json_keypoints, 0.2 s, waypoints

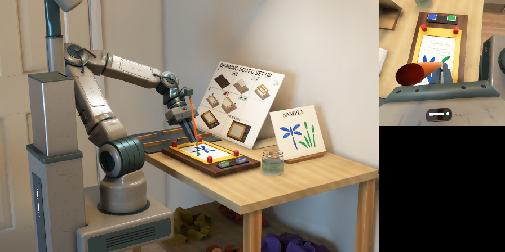R 380 99 70, 15 -57 -81, -97 -25 0, 6. Base. Camera -645 -1563 631, 50 83 -25, 85 -52 -1
{"arm": {"points": [362.7, 166.9, 167.2, 392.8, 102.0, 70.0, 367.5, 95.5, 69.9]}, "base": [0.0, 0.0, 0.000]}

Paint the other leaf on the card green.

{"arm": {"points": [367.1, 160.5, 173.3, 394.2, 95.2, 75.9, 374.9, 90.2, 75.9]}, "base": [0.0, 0.1, 0.000]}
